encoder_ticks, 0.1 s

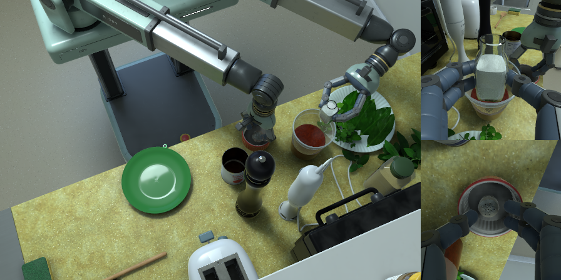R joints -35 89 190 0 -89 -160, 550 179 972, 0 0 -100, -97 -26 0, 32, tips 0 -25 145, 12 24 146, -12 24 146. L joints 38 87 211 66 -107 -12, 617 345 1102, 29 -88 -37, -95 -31 -2, 30, tips 0 24 145, 12 -23 146, -12 -23 146. Torso joints 715. Camera 985 -146 2187, -35 14 -93, 38 92 0
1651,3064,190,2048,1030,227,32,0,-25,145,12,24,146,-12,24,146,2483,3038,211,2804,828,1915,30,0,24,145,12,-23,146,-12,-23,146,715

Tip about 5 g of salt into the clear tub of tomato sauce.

1660,3109,182,2046,986,226,33,0,-25,145,12,25,146,-12,25,146,2465,3096,204,2658,842,1934,16,0,-8,129,12,3,135,-12,4,136,715
